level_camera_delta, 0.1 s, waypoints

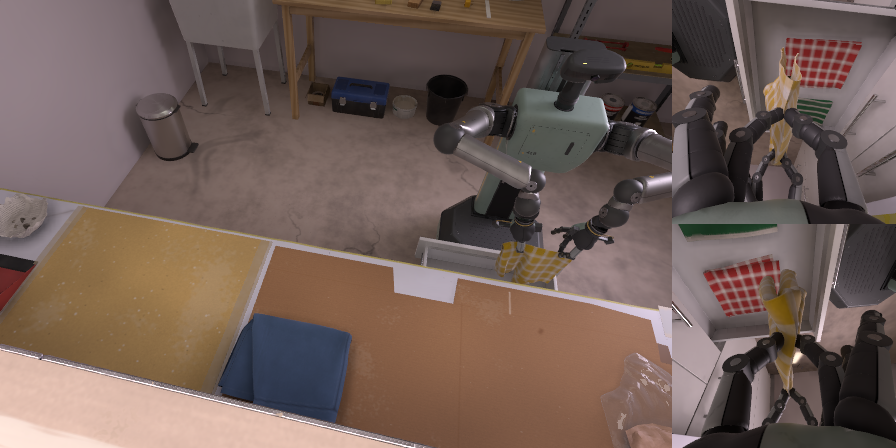R 652 1220 836, 22 97 -1, 22 -4 97, 0, tips 0 -7 146, 23 89 140, 0 9 148, -23 78 145. L 790 1204 804, -21 97 8, -21 3 -98, 0, tips 0 9 146, 23 -77 145, 0 -6 148, -23 -78 145. Base. Camera 1979, 0 79 61, 100 -1 0

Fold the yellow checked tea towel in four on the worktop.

R502503510501500500501t500526484i500500499m500461474 L503501510500500498500t500473484i500500500m500540472r500500500 B500500500
